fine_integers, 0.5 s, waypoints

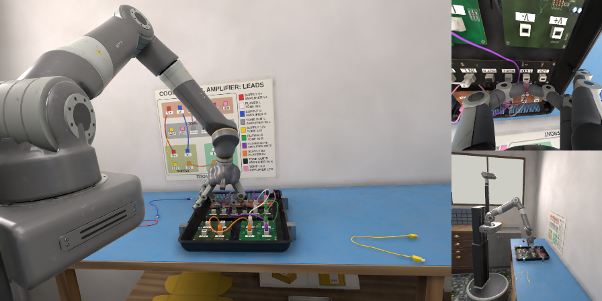R 619 43 65, 19 22 -96, -40 91 12, 4, tips 0 -16 159, 30 103 174, 0 12 161, -30 94 176. Base. Camera -128 -424 437, 85 50 -19, 49 -87 -8
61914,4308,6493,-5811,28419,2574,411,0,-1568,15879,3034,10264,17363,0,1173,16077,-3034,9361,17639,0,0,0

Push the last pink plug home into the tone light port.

61939,4351,5587,-5799,28419,2579,0,0,-815,15426,3034,10702,17070,0,76,15427,-3034,9413,17585,-1,4,1
